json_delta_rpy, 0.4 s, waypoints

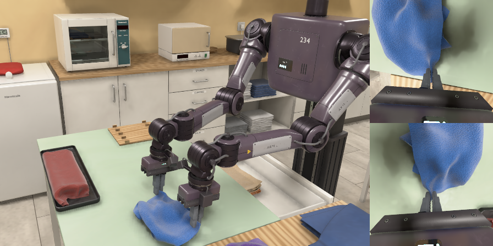R 633 -92 840, 7 -1 -100, 100 -4 7, 4. L 632 108 841, 8 -1 -100, -99 9 -8, 4. Base. Camera 1158 757 1482, -55 -75 -38, -81 59 2

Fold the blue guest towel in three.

{"right": {"position": {"x": -16.1, "y": -13.5, "z": 80.8}, "rotation": {"roll": -0.1, "pitch": -5.1, "yaw": 1.9}, "grip": 0.03}, "left": {"position": {"x": -15.4, "y": -3.0, "z": 81.1}, "rotation": {"roll": -0.2, "pitch": -5.0, "yaw": 4.4}}, "base": {"forward": -0.1, "left": -0.7, "turn_left": 0.0}}
